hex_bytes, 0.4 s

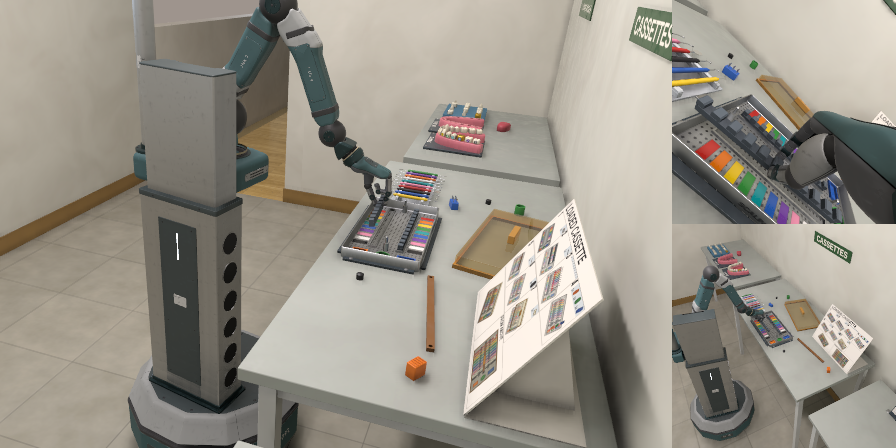R 169 586 1489, 18 98 -4, 95 -19 -24, 3, tips 16 33 125, 16 58 126, 7 44 68. Base. Camera 656, 3 41 91, 100 -7 0

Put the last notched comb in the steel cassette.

6AB8C78A87E47A3870FFF8008008008008008008008008008008007FD
